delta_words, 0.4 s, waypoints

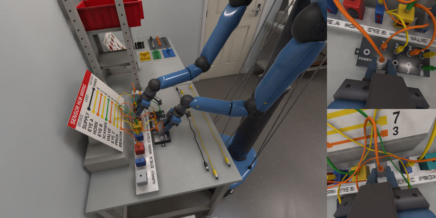R -214 713 693, -57 82 -10, -17 0 99, 28. L -40 756 591, -56 82 -10, -17 0 99, 28. Base. Camera 814, -5 71 70, 100 7 0

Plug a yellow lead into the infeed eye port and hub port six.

R right 41 up 99 away 23 tipaway 15 ccw 12 tipright 1 L right 38 up 131 near 14 tipnear 13 cw 12 tipright 6 B500500500
